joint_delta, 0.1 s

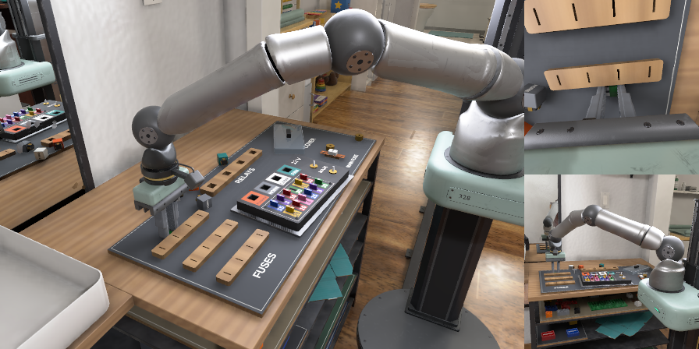R joints 40 68 -27 57 29 61 24, 457 -545 22, 0 0 -100, 100 -1 0, 18. Torso joints 481. Base. Camera 948 -71 521, -77 -41 -49, -47 88 0

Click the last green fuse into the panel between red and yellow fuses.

R501493504502494503477482 B500500500
